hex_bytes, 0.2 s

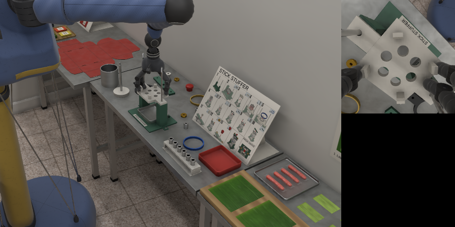R -72 1169 1964, 0 100 3, -95 -1 32, 103, tips 0 -65 177, 15 67 177, -15 53 178. Base. Camera 1330, 1 56 83, 100 -1 0

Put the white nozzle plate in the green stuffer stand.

8008048007FE8007F26AE8007507FF8008B07F38008407FE800800800
